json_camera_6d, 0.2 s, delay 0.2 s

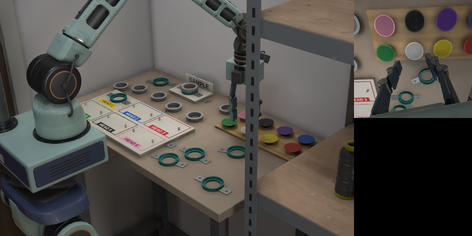R 202 -4 1709, 4 88 47, 81 24 -53, 61. Base. Camera 876, -5 -88 -47
{"arm": {"position": [0.202, -0.004, 1.709], "rotation": [0.582, -0.401, 0.707, 0.812, 0.240, -0.532], "gripper": 0.061}, "base": [0.000, 0.000, 0.000]}

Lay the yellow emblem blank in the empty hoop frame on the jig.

{"arm": {"position": [0.265, 0.025, 1.674], "rotation": [0.738, -0.346, 0.579, 0.673, 0.309, -0.673], "gripper": 0.061}, "base": [0.000, 0.000, 0.000]}
